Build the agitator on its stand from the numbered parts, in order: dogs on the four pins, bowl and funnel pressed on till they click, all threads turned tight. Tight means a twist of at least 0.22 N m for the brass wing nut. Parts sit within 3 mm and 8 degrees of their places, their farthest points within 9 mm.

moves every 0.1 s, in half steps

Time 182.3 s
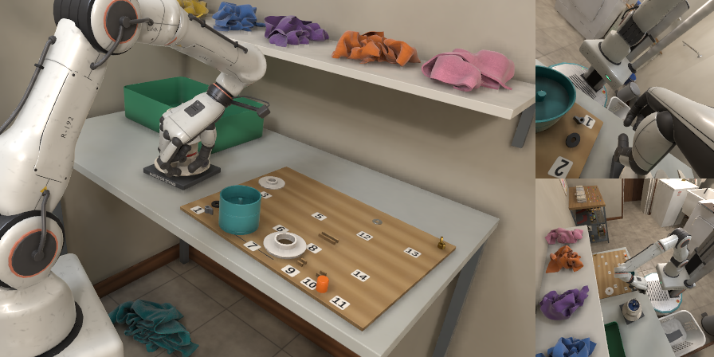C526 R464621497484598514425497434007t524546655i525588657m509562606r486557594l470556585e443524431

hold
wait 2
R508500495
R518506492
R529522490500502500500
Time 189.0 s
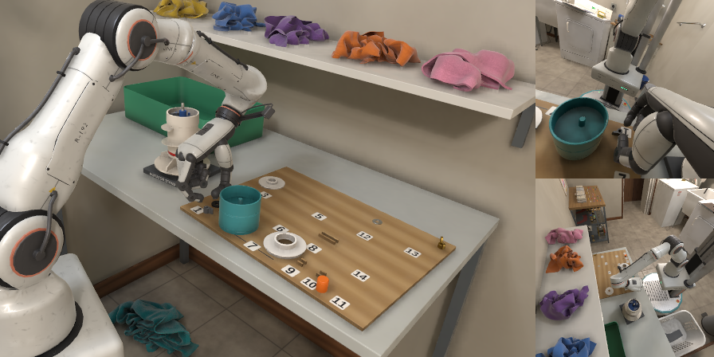C526 R480631484511596476418495442008t524546655i525588657m509561605r486557594l469556585e448532441

hold
hold
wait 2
R500494494509492505500
R502490490515484512500
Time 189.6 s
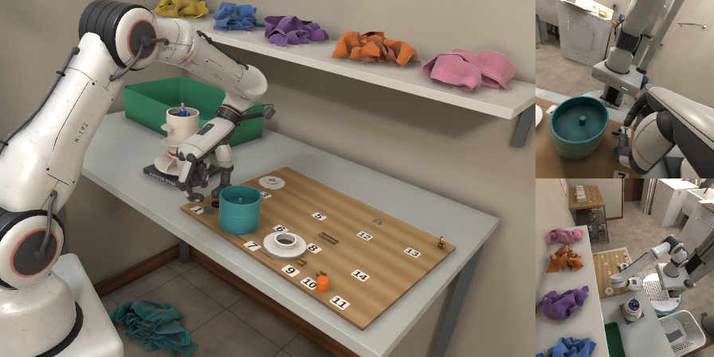C526 R480631484510597479420495440008t524546655i525588657m509561605r486557594l469556585e448531440

R502486488520480516500
R504490489520480516500
R505492487520480516500
R505494487519480518500
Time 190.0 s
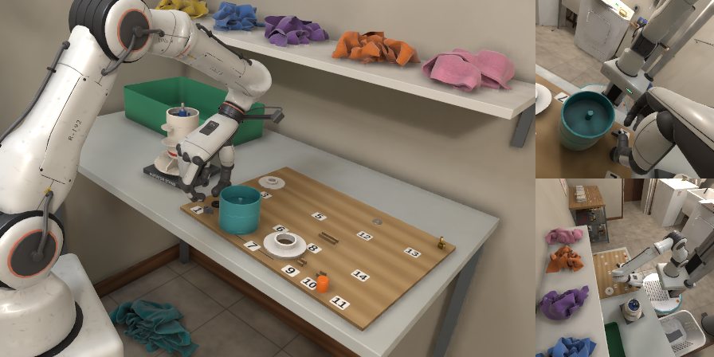C526 R480629483500600495431496428008t524546655i525588657m509561605r486557594l469556585e447527434

R504498489519480518500
R506504489516480519500
R505506493513482518500
R504508495511486515500
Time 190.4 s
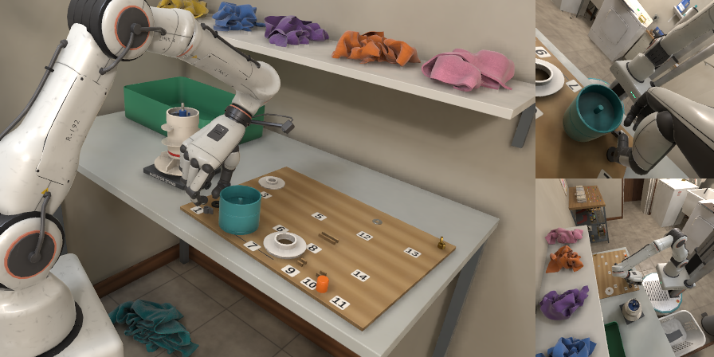C526 R481630482485599506443497418008t524546655i525588657m509561605r486557594l469556585e448526432

hold
R499500497502498501500
hold
hold
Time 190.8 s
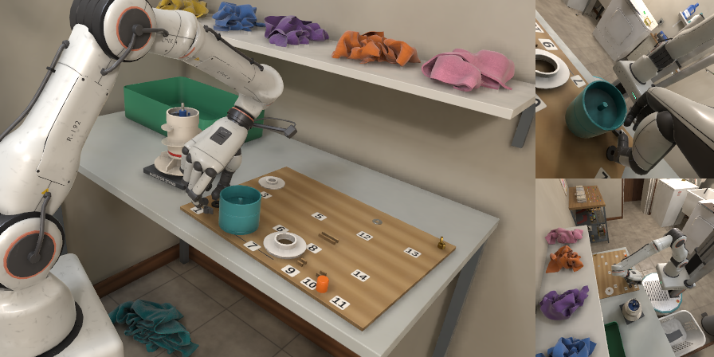C526 R480630482482598509445498416008t524546655i525588657m509561605r486557594l469556585e448526431

hold
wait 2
R496504494
R494510493497500501500
R496514494
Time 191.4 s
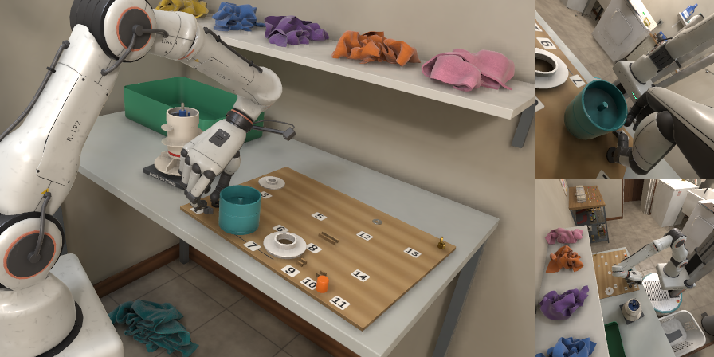C526 R480632482482598508445496416008t524546655i525588657m509561605r486557594l469556585e448526432

R499516497
R499512497500502500500
R499506497
R501502498
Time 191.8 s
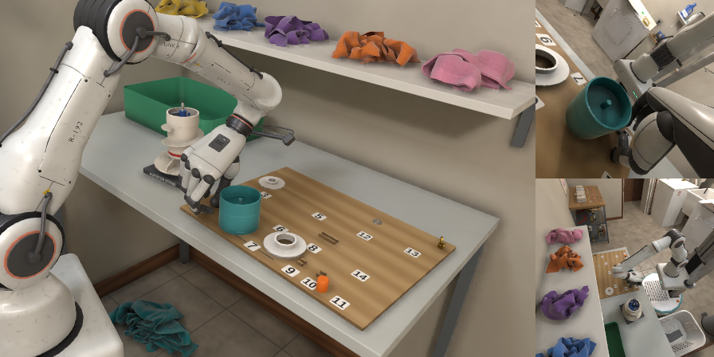C526 R480635481482598507445496417008t524546655i525588657m509561605r486557594l469556585e449527433

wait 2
R499498497
Rt500503500i500497500
Rt500506500i501495500
Rt500505500i501495500
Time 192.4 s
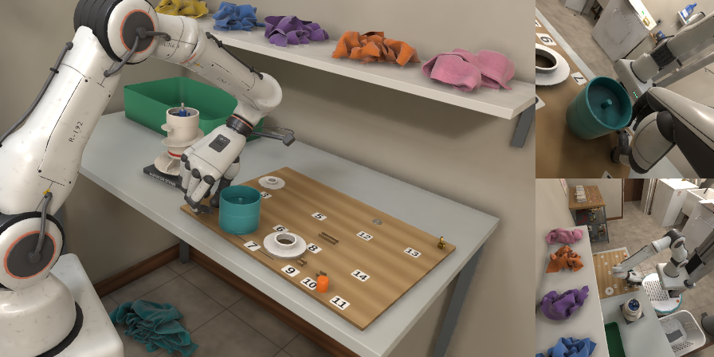C526 R480635481482598508445496417004t524549655i525586657m509561605r486557594l469556585e449527433

Rt500503500i501495500
Rt500502500i500495500
Rt500502500i500495500
Rt500503500i500495500
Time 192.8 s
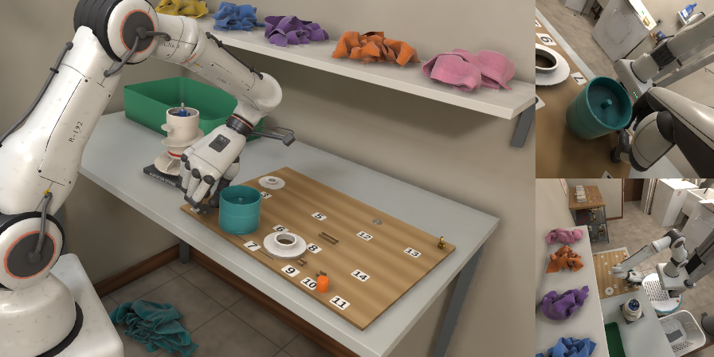C526 R480635481482598508445496417000t524552655i526581658m509561605r486557594l469556585e449527433

Rt500500499i500498498r500500499l501500499
Rt501503498i501496497m500500496r500500496l501501496
Rt501503497m500499495
Rt501505497i501496498m500500495r500500496l501501496
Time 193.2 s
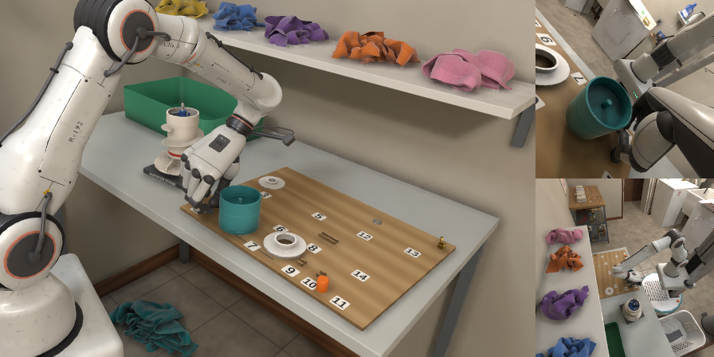C526 R480635481482598508445496417000t525551655i526580657m509561602r486557591l470556582e449527433

Rt500505498m500500495r500500496l501501497
Rm500500495r500501496l500501497
Rm500500496r500501496l500501497
Rm500500496r500501496l500501497
